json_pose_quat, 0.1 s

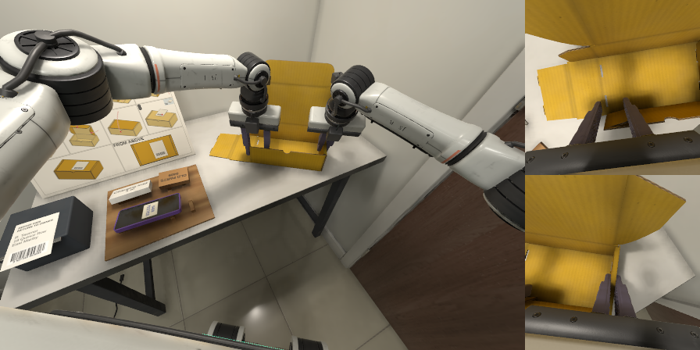R 653 -105 795, 40 -1 -91, -3 -100 0, 9. L 616 99 780, 14 0 -99, -4 -100 0, 46. Base. Head 9 49. Camera 147 12 1209, 65 10 -75, 15 -99 0
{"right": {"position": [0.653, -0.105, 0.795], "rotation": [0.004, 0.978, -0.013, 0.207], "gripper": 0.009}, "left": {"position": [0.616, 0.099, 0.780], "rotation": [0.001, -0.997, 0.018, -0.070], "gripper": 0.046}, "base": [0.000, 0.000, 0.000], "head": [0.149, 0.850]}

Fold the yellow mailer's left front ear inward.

{"right": {"position": [0.653, -0.106, 0.795], "rotation": [0.005, 0.978, -0.016, 0.208], "gripper": 0.000}, "left": {"position": [0.618, 0.101, 0.780]}, "head": [0.147, 0.849]}
